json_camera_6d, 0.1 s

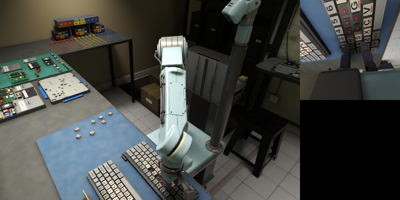R 64 277 646, 0 83 56, 77 -36 52, 23. Camera 1508, 1 -83 -56
{"arm": {"position": [0.064, 0.277, 0.646], "rotation": [-0.633, -0.436, 0.640, 0.774, -0.355, 0.524], "gripper": 0.023}}

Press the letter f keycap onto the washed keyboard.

{"arm": {"position": [0.034, 0.261, 0.666], "rotation": [-0.665, -0.421, 0.617, 0.747, -0.373, 0.551], "gripper": 0.026}}
